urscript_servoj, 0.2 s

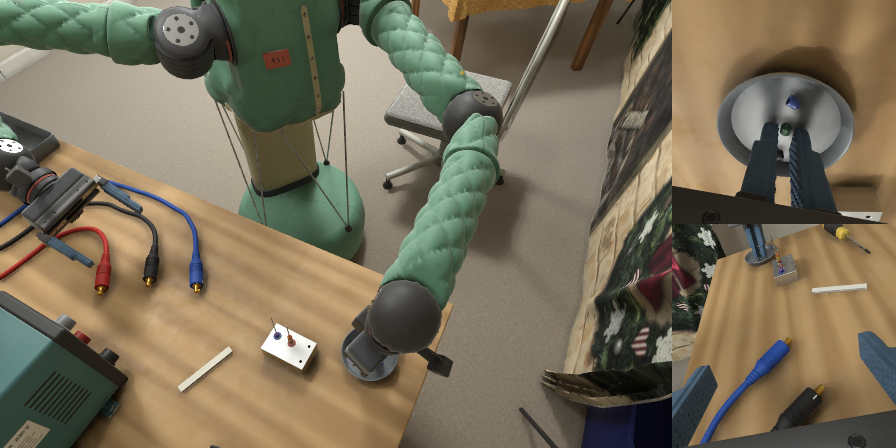R joints 55 118 -60 133 -28 22 -54, 533 -514 131, 73 54 -42, 57 -82 -8, 110. L joints 86 -1 -74 54 -88 104 75, 884 -206 20, -25 -8 -97, 30 -95 0, 11. Torso joints 449. Camera 1109 -354 704, -56 26 -79, 46 89 -4
servoj([0.9598, 2.0572, -1.0553, 2.3134, -0.4868, 0.3782, -0.9350]) # right
rq_move(0) # right
servoj([1.4957, -0.0244, -1.2957, 0.9499, -1.5433, 1.8160, 1.3049]) # left
rq_move(230) # left
set_torso([0.449])

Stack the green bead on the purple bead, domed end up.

servoj([1.4963, -0.0237, -1.2955, 0.9514, -1.5433, 1.8159, 1.3060]) # left
rq_move(236) # left
